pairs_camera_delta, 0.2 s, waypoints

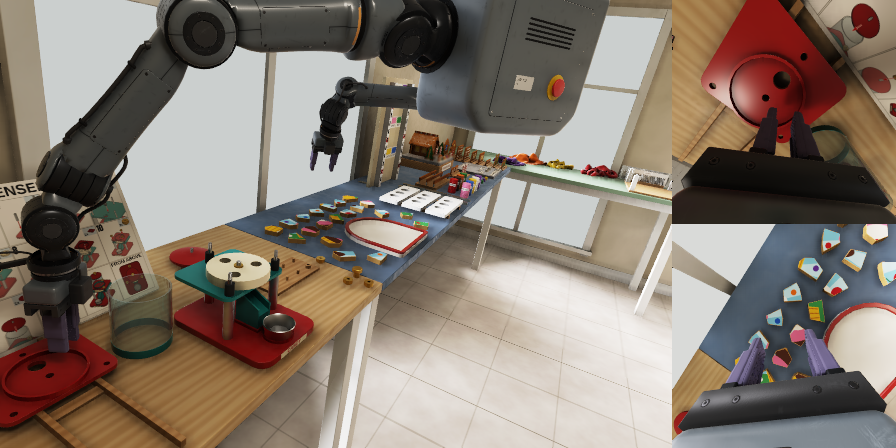R -49 -199 1453, -21 72 66, 96 2 29, 57. L -453 191 703, -12 93 34, -5 -35 94, 22. Base. Camera 550, 12 -93 -35

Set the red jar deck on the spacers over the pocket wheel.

L: position x=-18 y=-6 z=+12 rotation rx=+1.0 ry=-7.4 rz=-2.7 | base forward=+0 left=+0 turn_left=+0.0
